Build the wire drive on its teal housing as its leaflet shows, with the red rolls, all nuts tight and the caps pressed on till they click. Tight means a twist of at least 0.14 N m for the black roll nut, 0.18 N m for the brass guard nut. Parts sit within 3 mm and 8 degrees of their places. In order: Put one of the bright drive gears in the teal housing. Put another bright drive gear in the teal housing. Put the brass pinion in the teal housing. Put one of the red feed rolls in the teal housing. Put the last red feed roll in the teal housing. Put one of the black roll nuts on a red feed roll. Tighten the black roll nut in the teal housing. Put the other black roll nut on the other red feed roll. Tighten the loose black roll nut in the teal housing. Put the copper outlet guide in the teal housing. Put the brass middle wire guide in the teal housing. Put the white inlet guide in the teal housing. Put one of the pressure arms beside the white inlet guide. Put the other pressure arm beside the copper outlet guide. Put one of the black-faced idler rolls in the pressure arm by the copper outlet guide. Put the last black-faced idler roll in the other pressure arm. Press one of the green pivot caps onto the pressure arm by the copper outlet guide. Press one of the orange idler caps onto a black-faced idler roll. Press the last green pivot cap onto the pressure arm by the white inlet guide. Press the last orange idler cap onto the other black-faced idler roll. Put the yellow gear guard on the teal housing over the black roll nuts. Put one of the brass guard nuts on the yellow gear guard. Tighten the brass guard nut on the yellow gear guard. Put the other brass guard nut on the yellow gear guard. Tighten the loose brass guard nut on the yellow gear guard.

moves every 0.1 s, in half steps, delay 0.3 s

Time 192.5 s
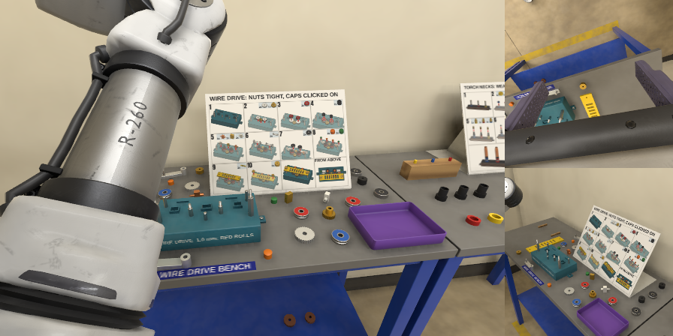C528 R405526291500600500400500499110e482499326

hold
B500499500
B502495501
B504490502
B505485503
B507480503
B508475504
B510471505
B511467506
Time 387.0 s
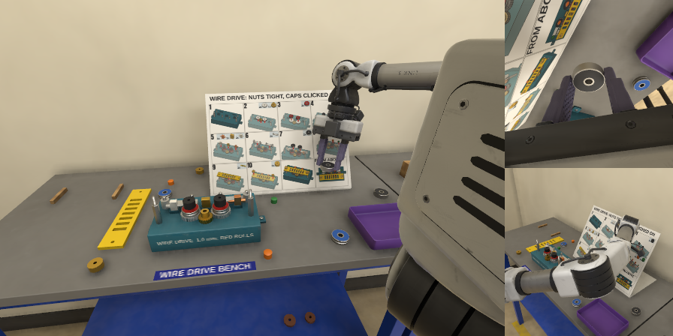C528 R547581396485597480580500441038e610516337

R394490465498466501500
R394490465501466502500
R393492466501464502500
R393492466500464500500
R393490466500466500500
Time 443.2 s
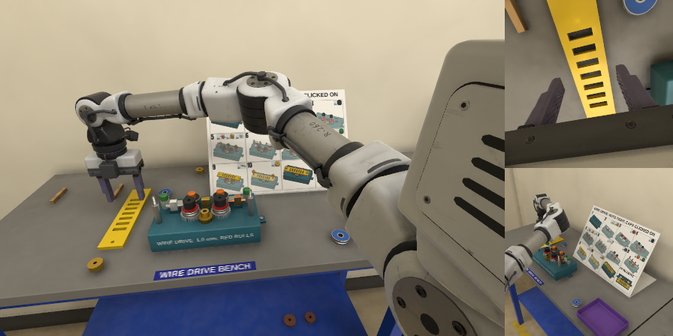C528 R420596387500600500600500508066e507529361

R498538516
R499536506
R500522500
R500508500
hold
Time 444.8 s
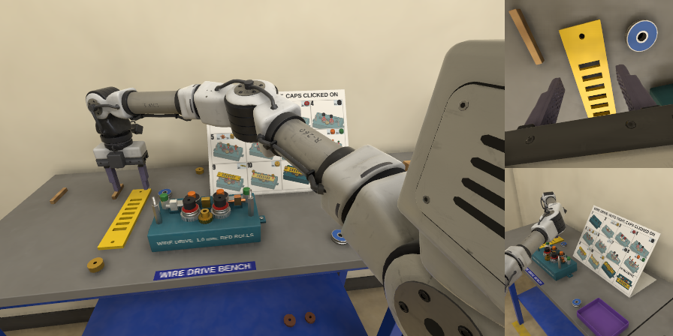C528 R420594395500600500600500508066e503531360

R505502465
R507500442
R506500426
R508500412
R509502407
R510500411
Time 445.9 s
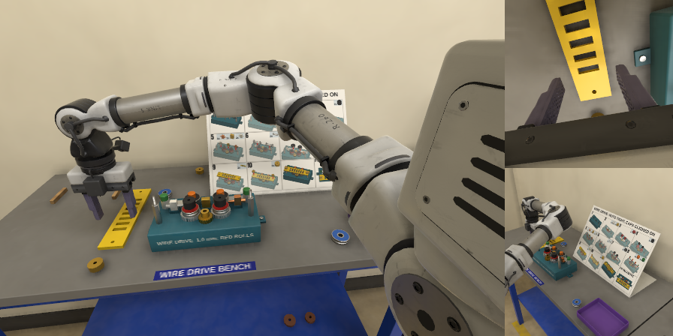C528 R423594363500600500600500508066e512523362

hold
hold
R497498521
R494498545
R492498570
R493500582
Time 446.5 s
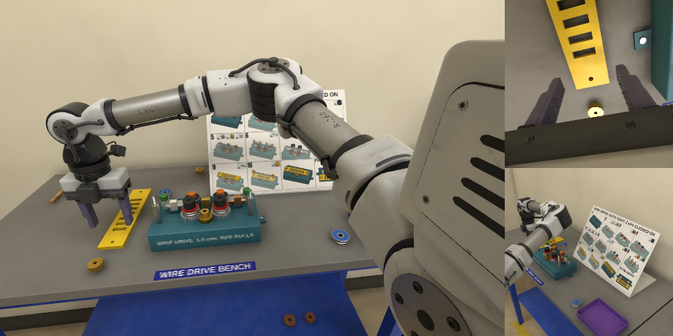C528 R423594360500600500600500508066e512523362

R493498575
R495498557
R497498531
hold
hold
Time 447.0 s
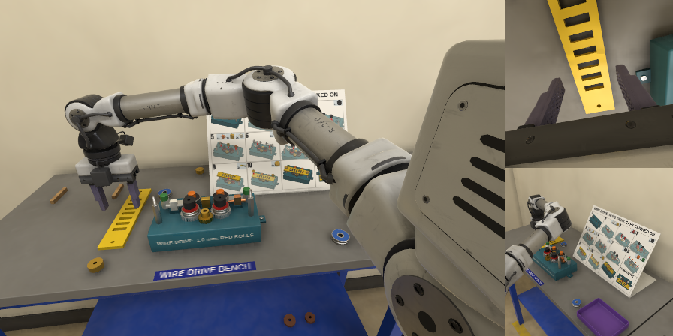C528 R421594377500600499600500508066e509527362

hold
hold
R500514500
R500528500
R501540502
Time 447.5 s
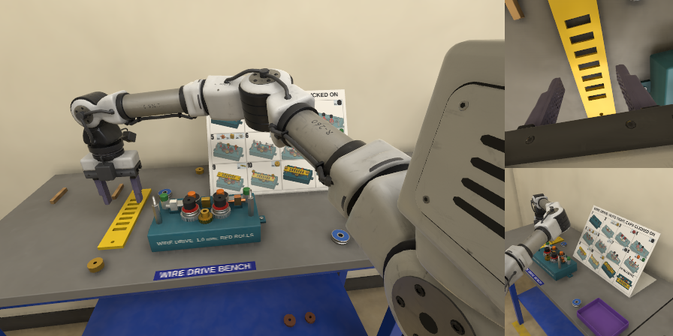C528 R421594380500600500600500508066e509527362

R500540500
R500538500
R500530500
R500518500
hold
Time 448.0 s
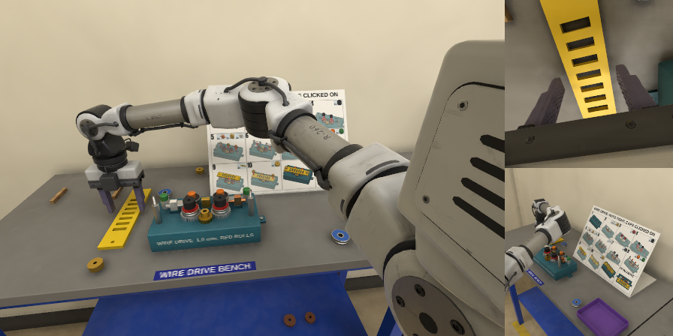C528 R421603380500600500600500508066e509531363

R500500500
hold
R500500500500498500460
R500500500500498500460
R500500500500500500460
R500500500500500500460
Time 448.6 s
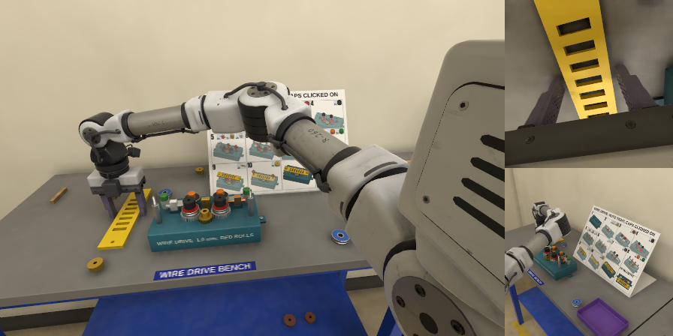C528 R421605380500600500600500508066e509532363

R500500500500500500490
R500500500500500500490
R500500500500500500490
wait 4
R500476500
R500450500
R500430500
R502430499
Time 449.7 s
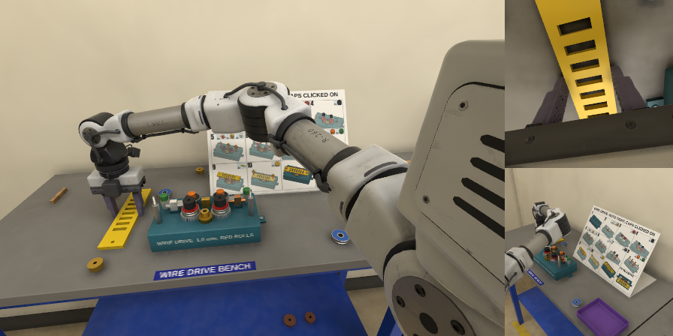C528 R421605380500600500600500509054e509531363

R499454498
R500482500
hold
hold
R500478500
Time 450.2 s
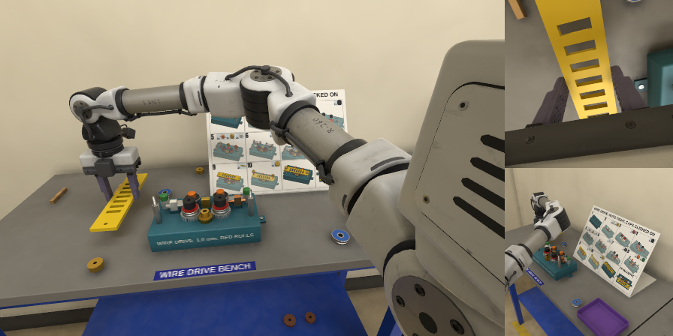C528 R421591380500600500600500509054e509525362

R502454499500498500500
R513424494500488500500
R531414489500474500500
R559428480500452500500
R582456471499434498500
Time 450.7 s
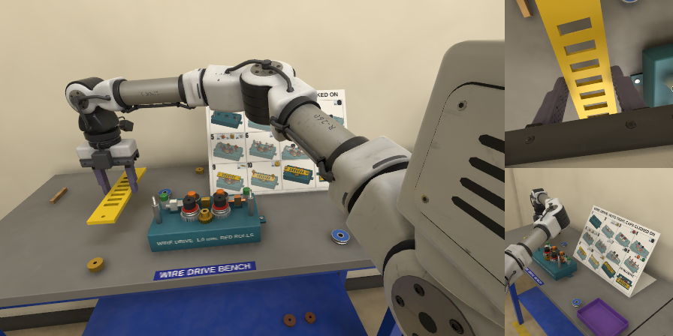C528 R422583380500600500599500512054e510521361

R594476468501424497500
R599486467499420498500
R597488466499418498500
R597490466498418497500
R596490467498420497500
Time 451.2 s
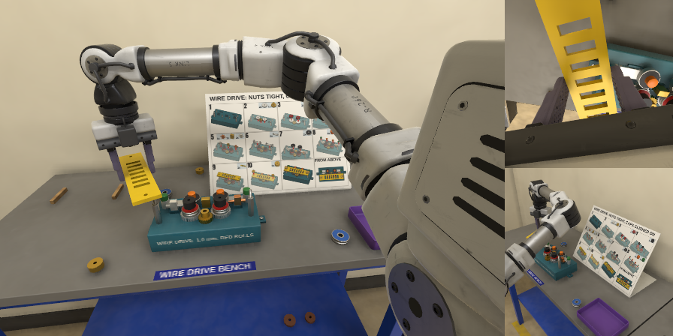C528 R442571373500600501577500563054e532513364

R596490467499420498500
R594490468499422498500
R588492470499426498500
R565504478499446498500
R539516486499468498500
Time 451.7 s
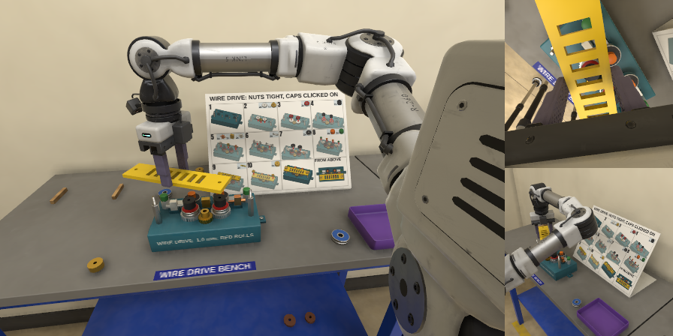C528 R466568364500600501517499599054e556514365

R515516494499484498500
hold
hold
hold
R500510500497500502500
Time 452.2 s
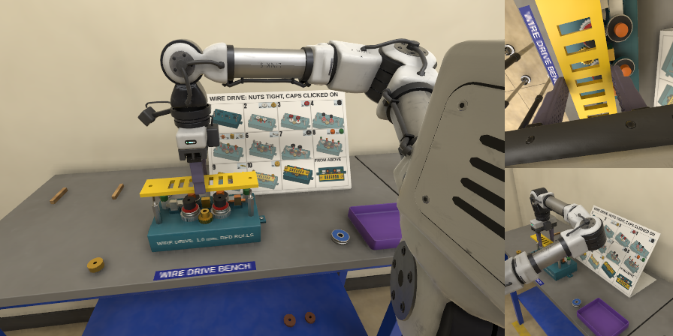C528 R476569361500600500488500599054e565518365

R500522500
R499524503497502502500
R498520501
R500516500
R500514500
hold
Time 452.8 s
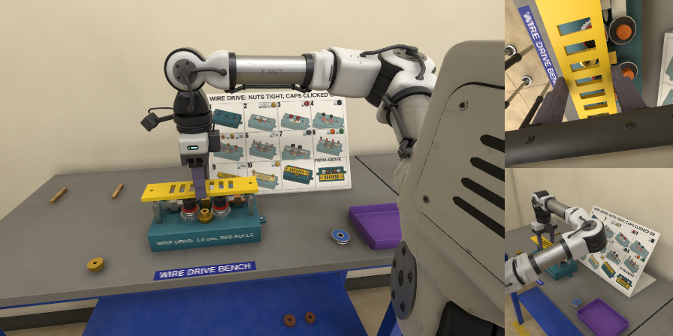C528 R475573361499600498489502599054e566520365

R500502500
hold
hold
R500506500
R500514500
R500520500
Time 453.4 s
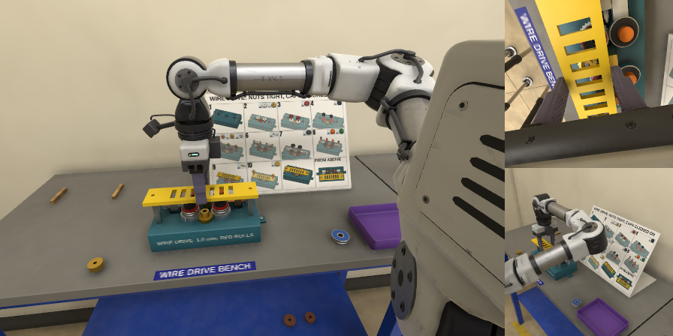C528 R476576361499600498489501599054e566521366

R500518500
R500510500
hold
hold
R500502500500498500514
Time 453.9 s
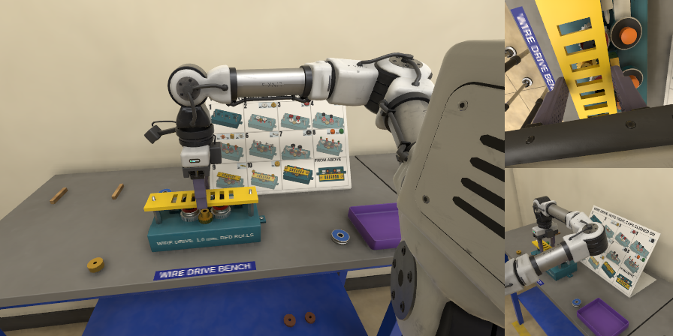C528 R475579361499600498489501599054e566523366

R500502500500498500506
R500502500500500500500
hold
hold
hold
hold
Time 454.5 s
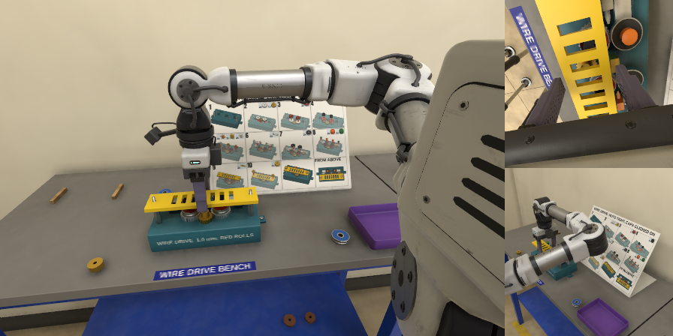C528 R475580361499600499489501599068e566523366

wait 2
R500480500
R493458497503496501480
R472442487503482501500
R447446475502464499500
R422474466500448500500
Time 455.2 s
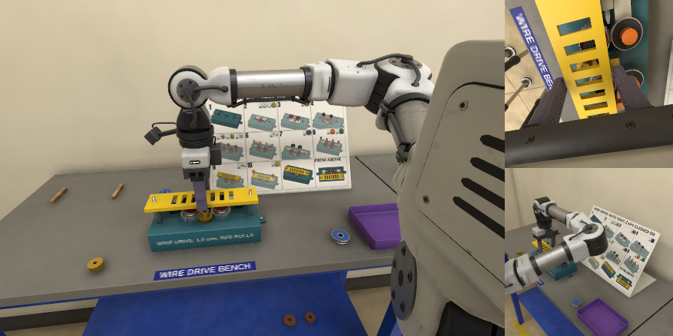C528 R475577361499600499489501599060e566521366

R407506459500438500500
R400524456500434500500
R400528456502434499500
R400526456502434499500
R400526456500434500500
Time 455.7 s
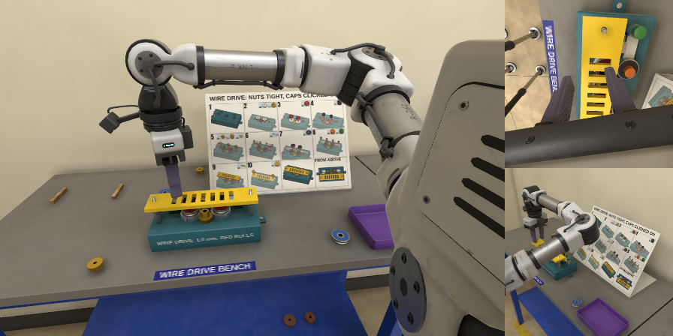C528 R458570354499600499451500587040e544521368

R400530456500434500500
R404536458501436502500
R423556468501448502500
R447574478501464502500
R473572489501482502500
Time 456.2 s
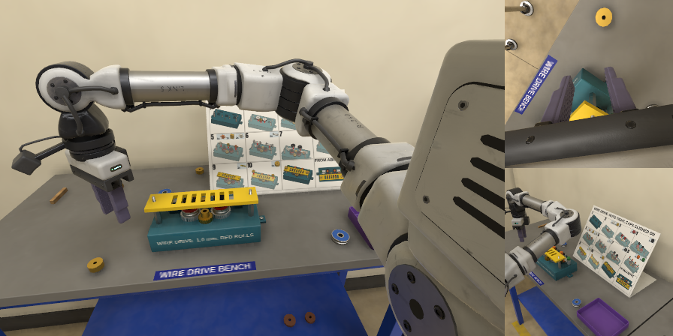C528 R433578342501600499411501545040e516527365

R489554498
R498530501
R500510500500500500500
hold
hold
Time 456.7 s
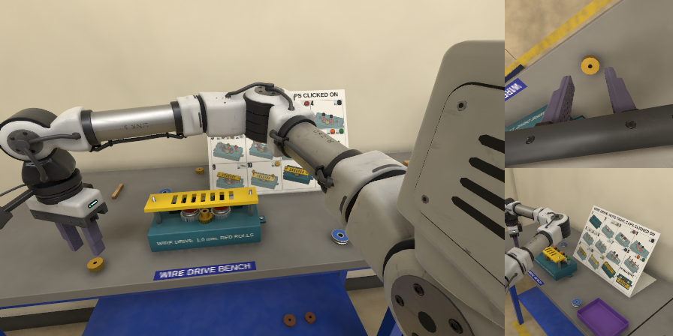C528 R423593338500600500403500524040e509534363

R501504502500494500500
R501510502500488500500
R499514503500484500500
R499518503500482500500
R498526501500484500500
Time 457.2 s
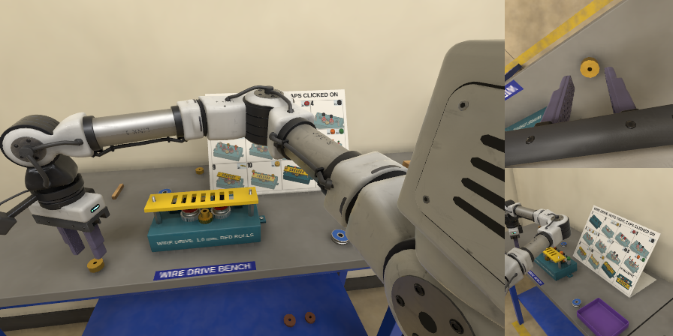C528 R423595338500600500402500519040e509535363

R500534500500490500500
R500536500
R501532502e498524501
R500520500
hold
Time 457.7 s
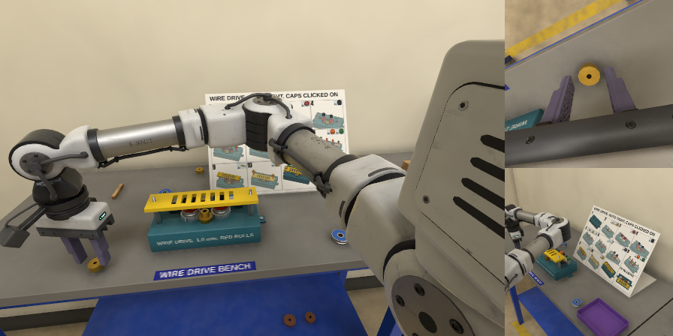C528 R423602339500600500400500509040e509539364

hold
R500500500
R500500500500500500460
hold
R500500500
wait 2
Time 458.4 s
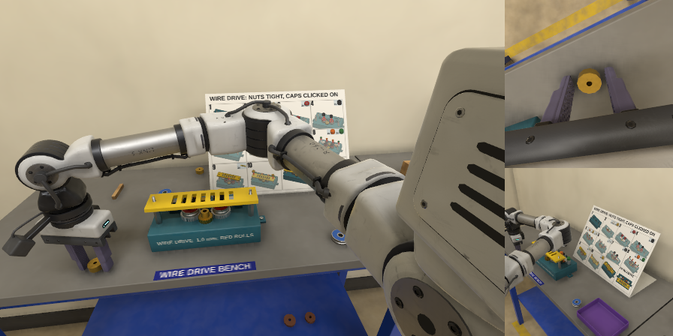C528 R423604339500600500400500509036e509541364

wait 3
R500476500
R500450500
R500430500
R500432500
R500456500
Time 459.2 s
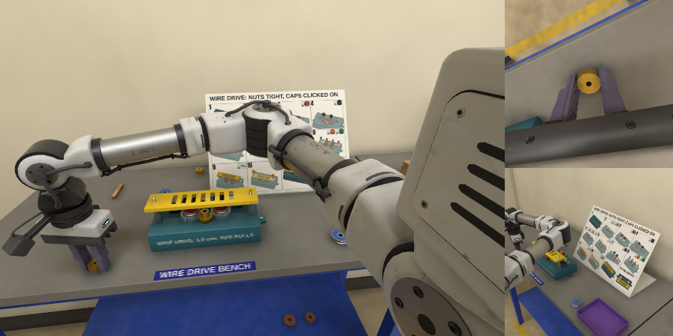C528 R423601339500600500400500509026e509539364

hold
R500498500
hold
R500496500500498500500
R505484504500492500500
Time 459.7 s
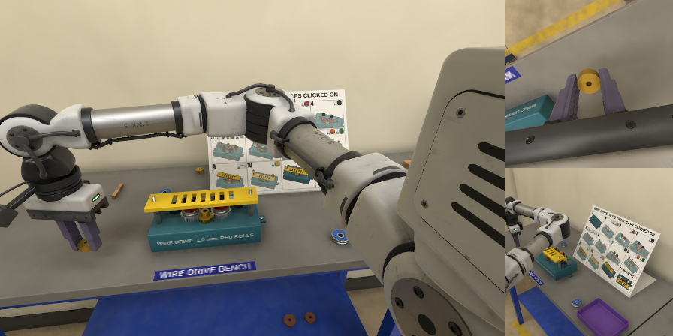C528 R423590339500600500400500509026e509534363

R514470510500482500500
R532462522500460500500
R547462534500440500500
R556464540499428498500
R558462540499424498500
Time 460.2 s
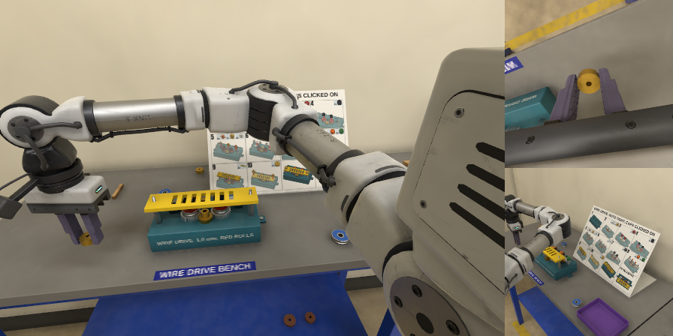C528 R426585341500600500400500494026e513532364

R560462542499424498500
R560462542499424498500
R557462541501426497500
R552464537502430499500e555472504
R542472530500444500500e546468500
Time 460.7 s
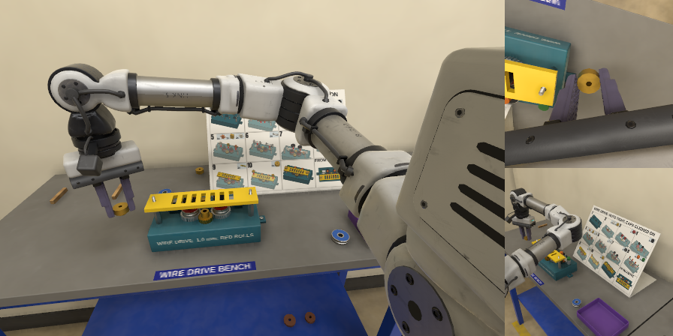C528 R441575351500600500425500434026e528530368

R531480520500460500500
R517492510499478498500
hold
hold
hold
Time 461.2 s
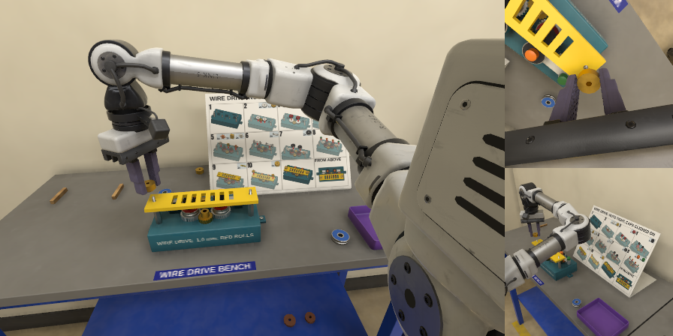C528 R450569358500600500460500408026e538526369

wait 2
R498512501
R498526504
R499530503
R500524500
R500520500
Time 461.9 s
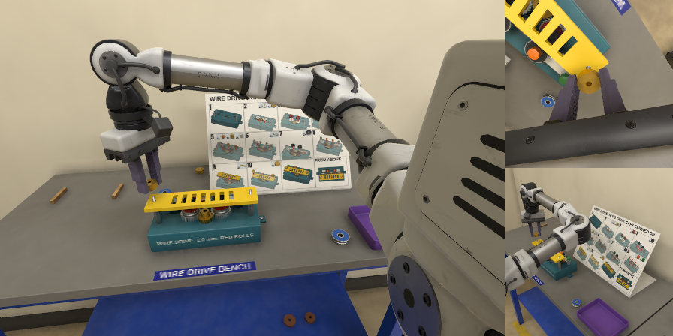C528 R450571358500600500460500408026e538527369

R500518500
R500512500
hold
hold
R500504500501524502500
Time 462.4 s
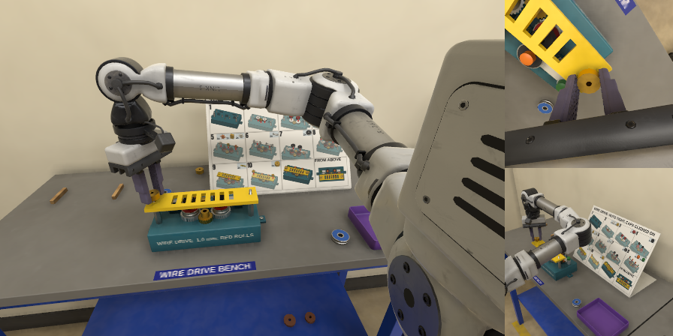C528 R450576358500600500460500408026e539530370

R500504500501550502500
R500504500500580500500
R498504501500602500500
R498504501500614500500
R498504501500618500500
